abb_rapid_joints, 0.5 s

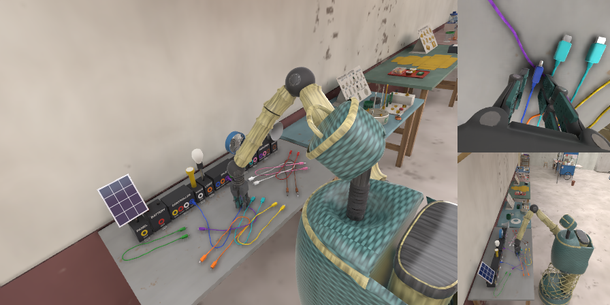R joints 134 13 26 115 -52 -37 128, 650 -94 23, 0 -1 -100, -95 -31 1, 30. Torso joints 548. Base. Camera -153 532 976, 68 -51 -52, -66 -74 -14
MoveAbsJ [134.3,13.3,26.4,115.4,-51.5,-36.9,128.0], vmax, fine, tool0;
g_MoveTo 29.9;
Set_torso [547.8];
Set_base [0.0,0.0,0.0];

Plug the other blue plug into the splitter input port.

MoveAbsJ [134.3,13.3,26.3,115.4,-51.5,-36.9,127.9], vmax, fine, tool0;
g_MoveTo 0.0;
